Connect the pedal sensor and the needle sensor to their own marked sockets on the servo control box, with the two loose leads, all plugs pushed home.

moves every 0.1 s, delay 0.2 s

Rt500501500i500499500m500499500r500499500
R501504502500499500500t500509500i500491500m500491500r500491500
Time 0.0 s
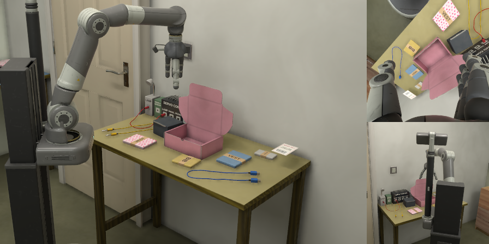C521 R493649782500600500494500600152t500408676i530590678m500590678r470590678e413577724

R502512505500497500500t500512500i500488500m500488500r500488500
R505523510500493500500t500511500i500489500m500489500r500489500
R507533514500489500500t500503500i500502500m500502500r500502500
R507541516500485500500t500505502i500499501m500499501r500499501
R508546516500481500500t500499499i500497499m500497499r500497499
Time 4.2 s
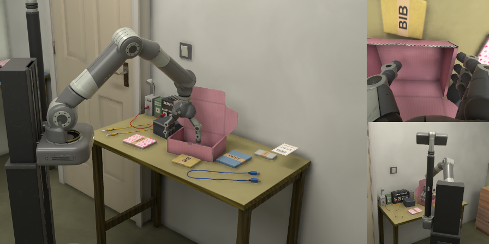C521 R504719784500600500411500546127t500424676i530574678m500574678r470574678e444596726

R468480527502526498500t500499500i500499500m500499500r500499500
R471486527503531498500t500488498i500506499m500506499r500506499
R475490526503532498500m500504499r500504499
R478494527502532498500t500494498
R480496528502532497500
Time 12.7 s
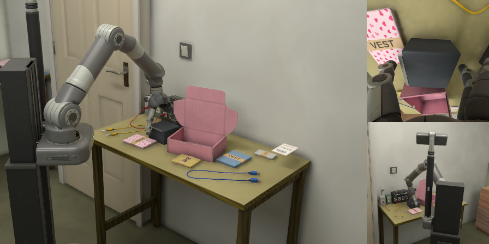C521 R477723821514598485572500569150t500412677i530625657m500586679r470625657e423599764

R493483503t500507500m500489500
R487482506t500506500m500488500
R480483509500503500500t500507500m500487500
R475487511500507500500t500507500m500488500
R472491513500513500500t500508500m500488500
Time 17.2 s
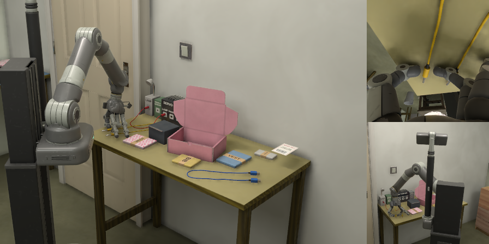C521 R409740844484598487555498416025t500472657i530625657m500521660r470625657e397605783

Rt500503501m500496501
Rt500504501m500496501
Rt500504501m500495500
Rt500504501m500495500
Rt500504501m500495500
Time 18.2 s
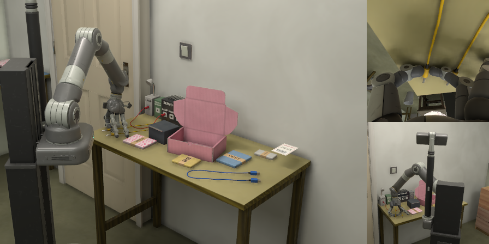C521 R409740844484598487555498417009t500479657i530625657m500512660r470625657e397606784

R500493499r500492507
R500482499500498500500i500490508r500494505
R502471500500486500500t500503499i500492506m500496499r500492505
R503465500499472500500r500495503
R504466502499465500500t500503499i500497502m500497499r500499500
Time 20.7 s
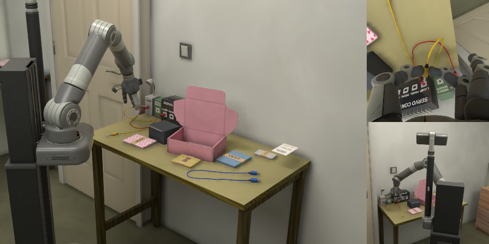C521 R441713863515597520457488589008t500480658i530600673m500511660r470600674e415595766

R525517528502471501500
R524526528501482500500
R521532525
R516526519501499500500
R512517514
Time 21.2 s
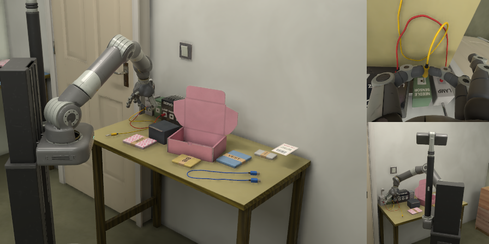C521 R453722878502597525419487557008t500480658i530600673m500511660r470600674e434613770

R507508507
Rt500503498i500501499m500497499r500502499
Ri500505498r500505498
Ri500507496r500507496
R500500500i500507496m500496498r500508496
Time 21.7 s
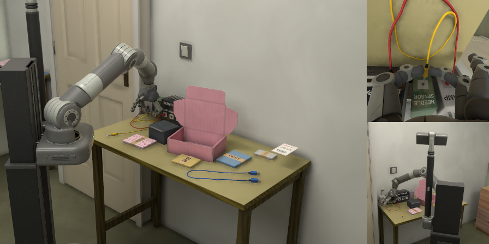C521 R458729883502597526419486557008t500480658i530601673m500511660r470600673e436623776

R502500502t500505497i500502499m500493496r500503498
R504500503499501500500t500506497i500496502m500491495r500496502
R504500503i500492505r500492504
R503500504i500492504m500490495r500492504
R505499506i500493504r500493504
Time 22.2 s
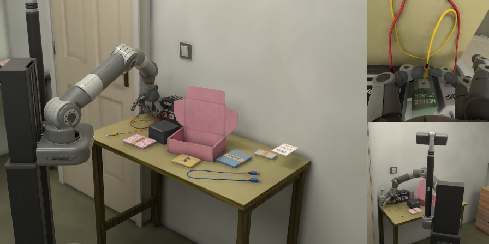C521 R459729884502597525420487558007t500480657i530605671m500511660r470605671e436624777

R507499507i500495502r500494503
R507500507i500496502
R507500507
R506499506t500507497i500498501m500490495
Rm500488494
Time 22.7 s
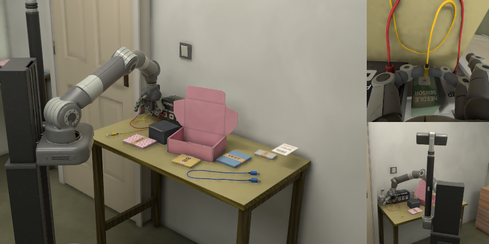C521 R462729887502597525420487558007t500480657i530596676m500511660r470596675e436628780

Rt500509496m500486493
Rt500510495m500484491
Rt500511494m500483490
Rt500508496m500488493
R502500502501499499500t500502499m500497499
R502500502502499498500t500499500m500501500
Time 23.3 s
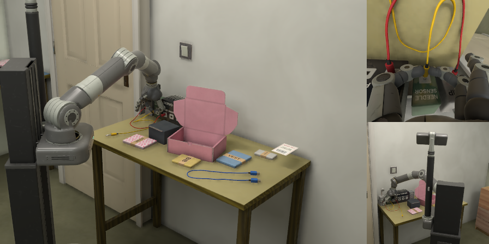C521 R462729888502597525420487559006t500481657i530595676m500510660r470596676e436629780

R502500501503499495500t500497500m500502500
R501500500504500492500t500496500m500503500
R498501497506500490500t500494501i500504498m500506500r500504498
R495502492507500489500t500494501i500516491m500509500r500515492
R491503489506501491500i500520489m500507500r500517491
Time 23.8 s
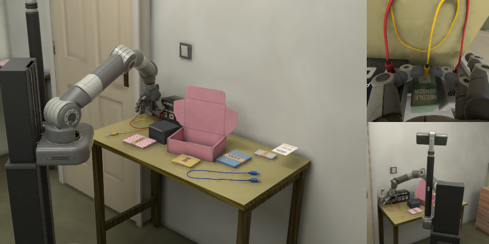C521 R462729888510595529420490559010t500479657i530595676m500513660r470595676e434625779

R490503490504501493500t500501500i500520488m500503500r500516490
R494502494t500504500i500515489r500514490
Ri500509492r500512490
R501500499r500509493
Ri500505496r500506495
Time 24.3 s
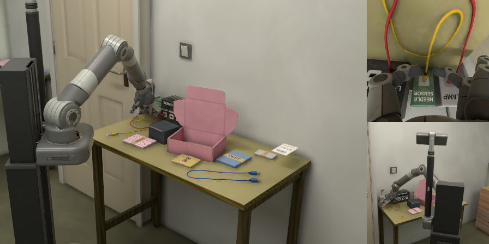C521 R459730884524590538419497559021t500476658i530618663m500520661r470614665e426614778

Rt500504500i500507494m500494500
R501500500t500504500
Rt500504500
R502500501t500504500m500494500
R502500501t500504500m500494500
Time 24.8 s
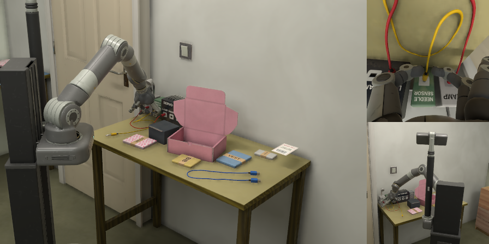C521 R459731884524590537419497559013t500480658i530623658m500516661r470624657e426614778

R502501501t500504500
R502500502t500504499m500495499
R504499504t500501499i500499500m500497498
R507499507t500503498i500497503m500493496r500496503
R508498509t500505497i500493506m500490494r500493506
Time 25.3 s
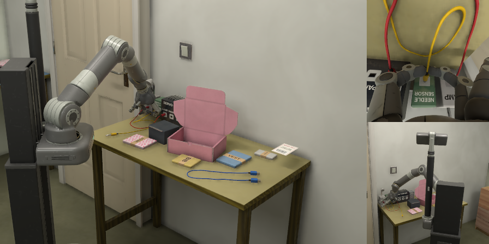C521 R460731884524590537419497559002t500485658i530625657m500510661r470624657e426615778

R509498510i500493506m500489494r500492506
R510497512i500491507m500490495r500492506
R510498511i500491506r500492506
R509497509i500495504r500492505
R509496509i500498501r500492505
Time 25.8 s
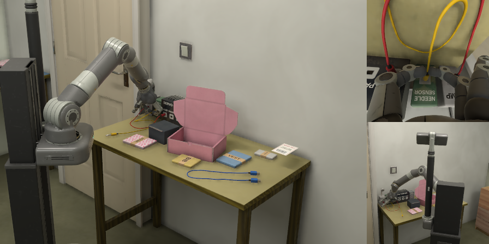C521 R463731887524590537419497559001t500486657i530615666m500509659r470616663e428618779

R509497510r500492505
Ri500502499r500493504
Rr500493504
Rr500493504
R507496508
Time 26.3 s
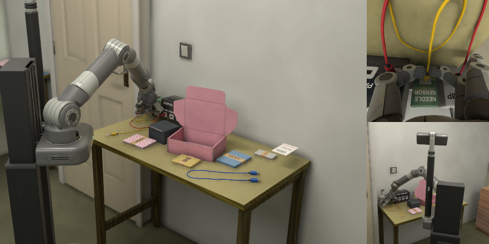C521 R463731888524590537420497560000t500486656i530604673m500510659r470605670e428619780

R504496505r500494503
R502496501
R499497498
R498497497
hold
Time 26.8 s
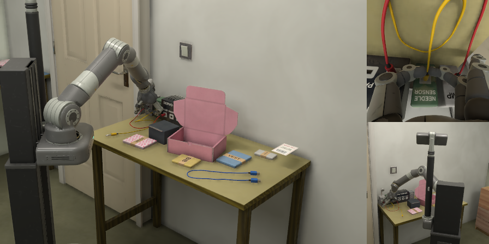C521 R463731887524590537420497559001t500485657i530606671m500510660r470597675e427618779

hold
R499499498
Rt500505497m500489494r500499501
R496494495t500502498i500504497m500494496r500503499
R492487491t500492501i500505496m500508499r500514493
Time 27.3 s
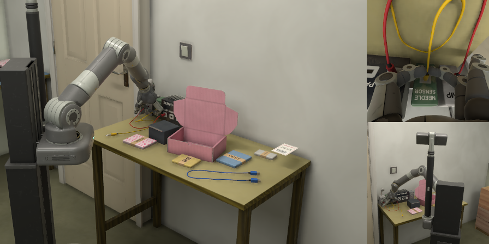C521 R463730887524590537419497559001t500485657i530606671m500510660r470596675e427617779

R485478482t500482500i500512491m500520499r500525484
R478470473t500480501i500513491m500524500r500521486
R475475471499510501500m500518501r500516489
R476482472498525503500i500506495r500509493
R478488475497535504500i500508493
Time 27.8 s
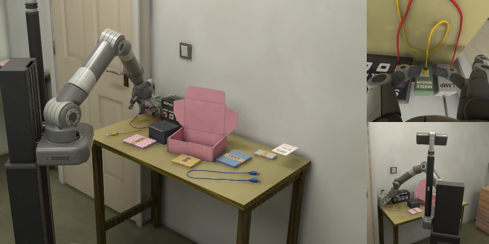C521 R455721878525590537421497561034t500470658i530615665m500528660r470618662e423606773

R482491479497540504500i500507494
R486493482498543504500t500499500
R487495484499543505500
R487497484499543505500
R488497484500543505500
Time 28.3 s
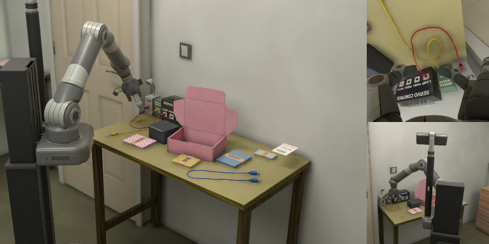C521 R445715866535593513479494598044t500465658i530624657m500533660r470624657e405598774

R488498485501542505500
R489498485502542504500
R489499486503542503500
R489499486503542503500
R489499485504541503500
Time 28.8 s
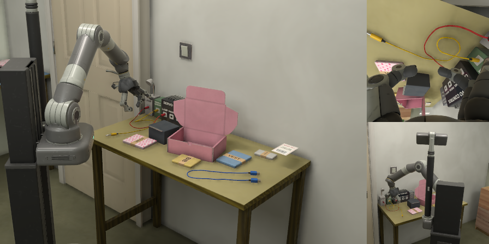C521 R439713857527596490558492581045t500465658i530625657m500533660r470624657e399601779

R489499485504541502500
R489499485504542501500
R488501485505542501500
R488502483505541500500
R488501483505541499500
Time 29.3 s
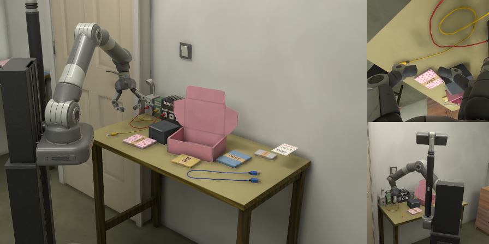C521 R432713849511598482599491512045t500465658i530625657m500533660r470624657e397600778

R486503482504541498500
R485504481504541497500
R483508478503539497500
R480512473502536497500
R481522474501523498500
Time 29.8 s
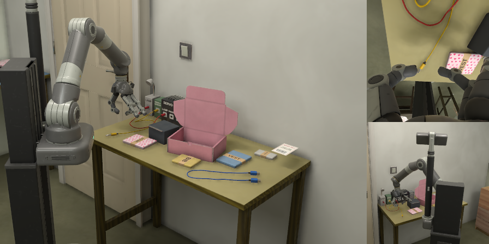C521 R424715839502599486577490437045t500465658i530625657m500533660r470624657e392593772

R484532479501509499500
R492533488
R499525497
R502514501
R501505501
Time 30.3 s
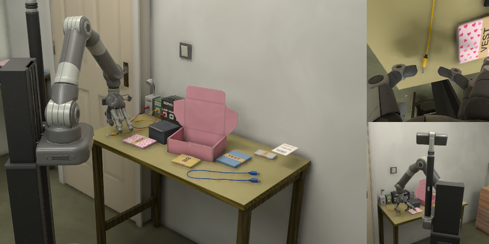C521 R416729828501599488555489417045t500465658i530625657m500533660r470624657e387591771

hold
hold
R500505500m500498500
R500510500500500501500t500503500m500495500
R501514500
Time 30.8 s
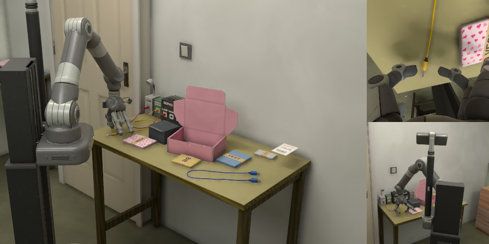C521 R416732829501599488556489418045t500465658i530625657m500533660r470624657e388593773

R501516500500501500500t500505500m500495500
R500514500t500506500m500495500
R499510500m500495500
R500505499t500504500m500495500
Rm500495500
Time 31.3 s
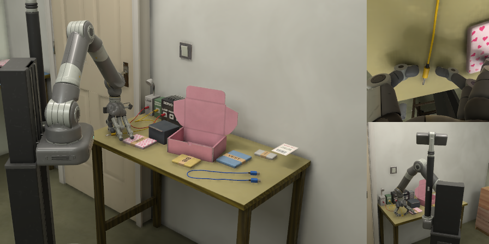C521 R416739829500599488555490417032t500470657i530625657m500526660r470624657e389597777

R501503498499500500500t500502501m500495500
Rt500503501m500495500
Rt500503501m500495500
Rt500504501m500495500
Rt500504501m500495500
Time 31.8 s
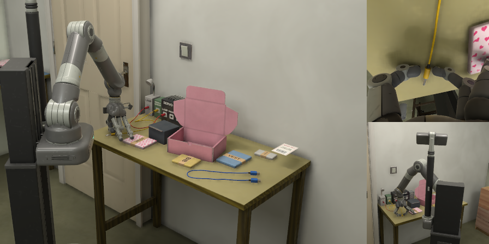C521 R416740829500599488555490417022t500473657i530625656m500519660r470624657e389597777

Rt500504501m500495500
Rt500504501m500495500
Rt500504501m500501500
Rt500504501m500501500
Rt500499500i500499501m500498499
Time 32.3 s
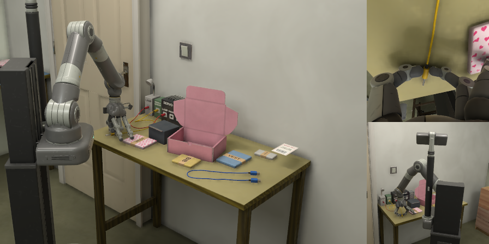C521 R416740829500599488555490417010t500478657i530625656m500512660r470624657e389597777

Rt500500499i500496503m500494498r500496504
Rt500500499i500493506m500493497r500493506
R500501498t500501500i500493506r500493506
R500492499t500502500i500493506m500496498r500492506
R501481500500497501500t500504499i500493506m500495498r500492506
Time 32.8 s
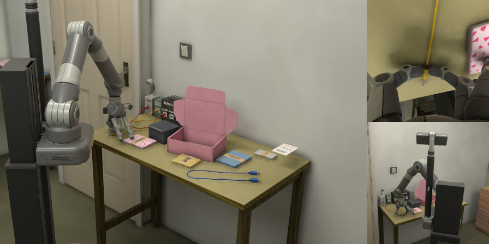C521 R417740829500599487555489417008t500479656i530624658m500511659r470620661e389598778

R504468500501484501500t500504499i500492506r500492506
R507460500501470501500t500504499i500492506r500492505
R510461501501463501500t500504499i500492506m500494498r500492505
R513467503501461501500i500492505r500493505
R517473503501460502500i500492505r500492505
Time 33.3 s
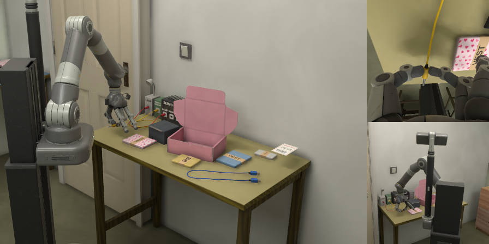C521 R419725829503599489578491438008t500480657i530613666m500511660r470609669e390591770

R519477503500460502500i500493504r500495503
R522482503500460502500i500493504r500501499
R523487504500460502500i500494503r500501499
R525491504500460502500i500495502r500499500
R525494504500460502500
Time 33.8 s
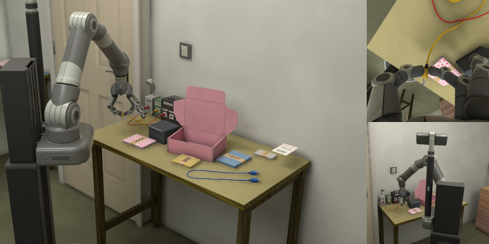C521 R429712831506600494599495511007t500480657i530602673m500511661r470602673e396585760

R525496504500460502500i500496502r500497501
R525498504499460501500i500496502r500496502
R525499505499460501500
R525500505499460501500r500496502
R525499505499460501500
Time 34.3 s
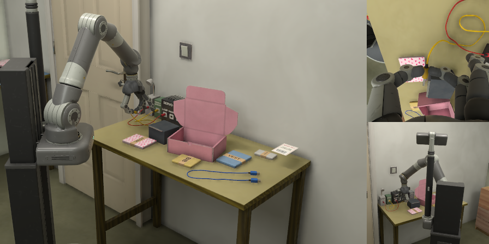C521 R443709833506600498563498578007t500480657i530596676m500511661r470599675e406586758

R525500504499460501500
R526501505498460500500
R527501505498460500500
R529501506499460500500
R531502506499460499500
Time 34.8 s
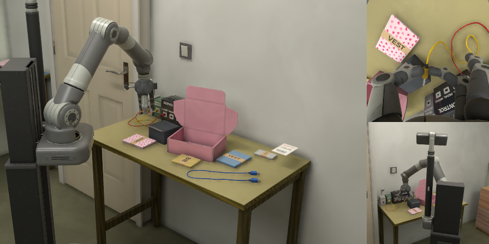C521 R457709836505600499490502600007t500480657i530595676m500511661r470596676e418591758

R534504507498460499500
R537507507498462499500
R544514507499471499500
R547520507500482499500
R542528505501491499500
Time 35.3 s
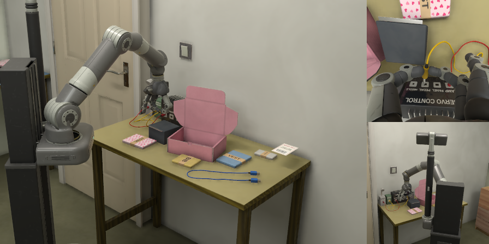C521 R476712840506600499426505567007t500480657i530595676m500511661r470596676e432600759

R534533502
R523530499
R512522498
R505511499m500492496r500499500
R501503500
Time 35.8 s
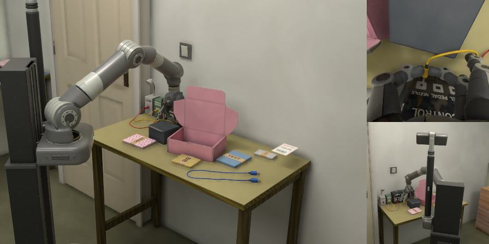C521 R495727841506600500418505557007t500480657i530595676m500511661r470596676e444617763

hold
hold
R501500501503500498500t500506498i500502499m500491495r500502499
R502500502505500496500t500509496i500505498m500485492r500505498
R502499501506500495500t500512494i500503498m500481488r500504498
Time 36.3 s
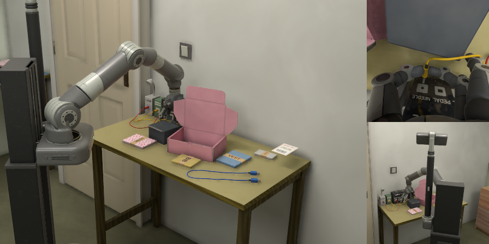C521 R496729841507600501418505557007t500480658i530595676m500510660r470594676e445618764

R501499502507500495500t500513494i500500499m500480488r500501500
R502499503i500498501r500498501
R503500504t500513493i500498501r500497501
R505501506m500480488
R506500507
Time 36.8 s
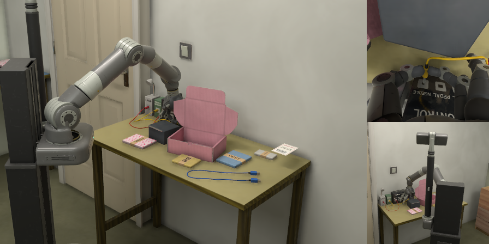C521 R497729842514598510419505558005t500481658i530597675m500509660r470597675e444613760

R507499508
R506500508
R504500506
hold
hold
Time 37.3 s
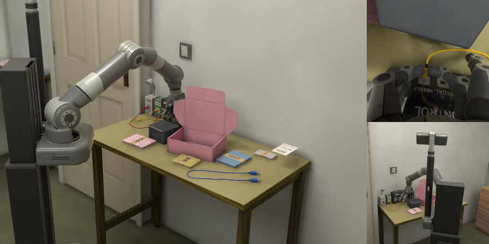C521 R500729846514599510419505558005t500481658i530596676m500509660r470595676e445617763

hold
hold
Rt500510495i500499500m500484491
R501500502501499499500t500503498m500494497
R501500501502499498500t500499500i500501500m500501500
R500500500502499498500t500498500i500501500m500502500
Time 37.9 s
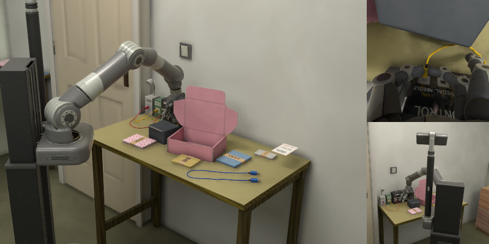C521 R501729846514598510419505558005t500481658i530595676m500509660r470595676e445618763

R498502497503499498500t500497500m500503500
R495503493504499497500t500496500m500504500
R493504489503499497500t500494500i500514492m500510500r500514493
R493504488502500498500i500517491m500509499r500517491
R496502493t500500499i500517490m500505499r500517490
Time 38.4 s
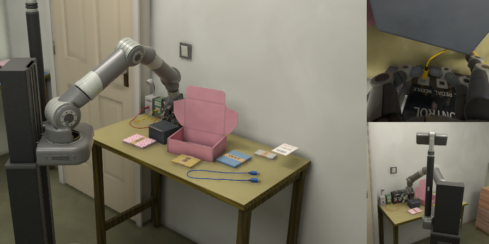C521 R499730844518597516418506557013t500477658i530596676m500513661r470595676e444614760

Rt500504500i500516489r500516489
Rt500505500i500512491m500499500r500514490
Ri500510492r500511492
Ri500505495
Rt500505500m500495500r500502498
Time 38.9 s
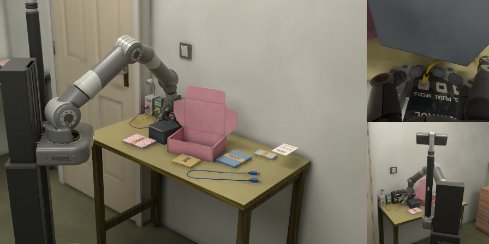C521 R498731842520597517418506557019t500477658i530621660m500520660r470621660e443610758

R500500501i500502498
R501500502m500495500
Rt500504500m500495500
R501500501t500504500m500495500
R501500501m500495500
